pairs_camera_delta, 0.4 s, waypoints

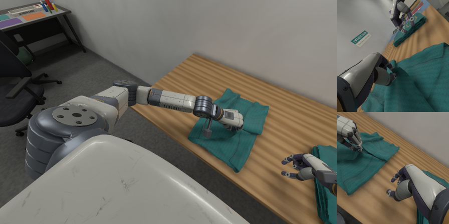R 436 208 472, -23 46 86, 47 -72 52, 15, tips 15 26 124, 15 67 125, 6 44 74, -10 41 66, -21 39 60. L 308 82 599, 42 48 77, -89 4 46, 0, tips 16 -41 122, 17 -55 124, 7 -45 62, -11 -43 56, -22 -42 51. Base. Head 39 54. Camera 610, 0 -58 -81

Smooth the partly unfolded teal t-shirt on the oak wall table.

R: position x=+0 y=+0 z=+0 grip=+1 thumb thumb_x=+1 thumb_y=+0 thumb_z=+0 index index_x=+1 index_y=+0 index_z=+0 middle middle_x=+0 middle_y=+0 middle_z=+0 ring ring_x=+0 ring_y=-1 ring_z=+0 little little_x=+0 little_y=+0 little_z=+0 | L: position x=+12 y=+21 z=+12 rotation rx=+0.7 ry=-2.1 rz=-0.9 thumb thumb_x=+4 thumb_y=-31 thumb_z=-17 index index_x=+6 index_y=+33 index_z=-20 middle middle_x=+0 middle_y=+0 middle_z=+0 ring ring_x=+0 ring_y=+0 ring_z=+0 little little_x=+1 little_y=+0 little_z=+1 | base forward=+0 left=+0 turn_left=+0.0
